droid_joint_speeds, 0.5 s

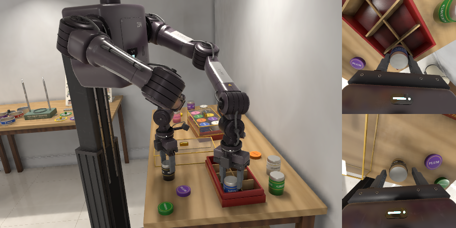R joints 65 7 -118 106 -66 -32 140, 223 -2 63, 0 0 -100, 74 -67 0, 72. L joints 69 -9 -106 47 -66 -7 39, 486 -63 67, 0 0 -100, 95 -31 0, 50. Torso joints 879. Base. Camera 629 -872 613, -37 87 -33, 93 37 -7

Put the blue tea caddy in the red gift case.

[-0.01, 0.00, -0.01, -0.02, 0.02, -0.01, -0.02, 0.75, -0.01, -0.01, 0.00, -0.02, 0.00, 0.00, 0.00, 0.39, 0.000, 0.000, 0.000, 0.000]
